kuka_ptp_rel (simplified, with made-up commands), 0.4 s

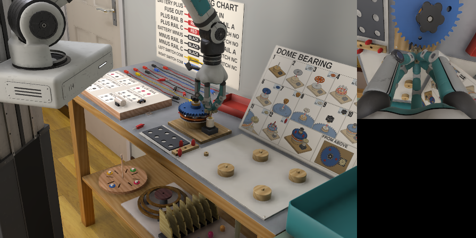R joints -47 46 100 0 34 36, 429 401 103, 1 0 -100, 98 20 0, 11, tips 0 -13 146, 13 -4 146, 8 11 147, -7 11 146, -11 -4 146. Torso joints 815. Base. Camera 686 -938 682, -24 87 -42, 96 27 0

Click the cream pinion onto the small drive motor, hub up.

PTP_REL {A1 0.00, A2 0.22, A3 -0.01, A4 -0.04, A5 -0.16, A6 -1.95}
GRIP(0.0)
SET_little({little_x -0.8, little_y 1.2, little_z 0.9})
